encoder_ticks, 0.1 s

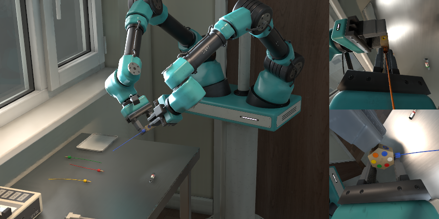R joints -13 53 80 27 47 -67, 686 -9 898, -2 64 -77, 87 -36 -33, 44. L joints -8 51 75 36 54 -31, 712 39 939, 1 -76 -65, 31 62 -72, 8. Camera 2128 1088 1611, -77 -55 -34, -57 82 -2
1904,2647,2964,2360,2585,1283,44,1952,2633,2900,2463,2668,1690,8

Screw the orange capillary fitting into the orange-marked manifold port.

1904,2647,2963,2357,2584,1289,34,1947,2626,2910,2464,2662,1404,0
